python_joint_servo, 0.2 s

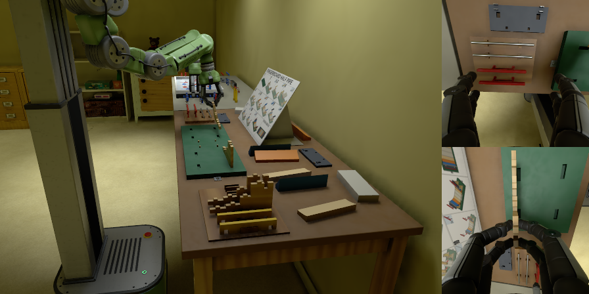R joints -44 15 43 49 130 125 -1, 486 159 917, 15 0 -99, -99 0 -15, 2, tips 19 -8 145, 18 10 146, -18 9 146, -18 -9 146. L joints 25 -27 78 59 57 -144 123, 423 360 927, 0 0 -100, 1 -100 0, 126, tips 18 74 147, 18 -74 147, -18 -74 147, -18 74 147. Torso joints 746. Base. Camera 306 -1208 1259, 14 92 -37, 99 -15 0
right.servo_j([-0.770, 0.268, 0.748, 0.852, 2.264, 2.187, -0.024])
right.gripper.move(0.002)
right.move_thumb(0.019, -0.008, 0.145)
right.move_index(0.018, 0.010, 0.146)
right.move_middle(-0.018, 0.009, 0.146)
right.move_ring(-0.018, -0.009, 0.146)
left.servo_j([0.440, -0.463, 1.360, 1.036, 0.994, -2.514, 2.139])
left.gripper.move(0.126)
left.move_thumb(0.018, 0.074, 0.147)
left.move_index(0.018, -0.074, 0.147)
left.move_middle(-0.018, -0.074, 0.147)
left.move_ring(-0.018, 0.074, 0.147)
torso.move(0.746)
base.move(0.000, 0.000, 0.000)

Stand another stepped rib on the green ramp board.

right.servo_j([-0.775, 0.265, 0.727, 0.859, 2.279, 2.162, -0.002])
right.gripper.move(0.000)
right.move_thumb(0.018, 0.023, 0.125)
right.move_index(0.018, -0.033, 0.113)
right.move_middle(-0.018, -0.035, 0.112)
right.move_ring(-0.018, 0.033, 0.113)
left.servo_j([0.441, -0.460, 1.358, 1.035, 0.993, -2.513, 2.137])
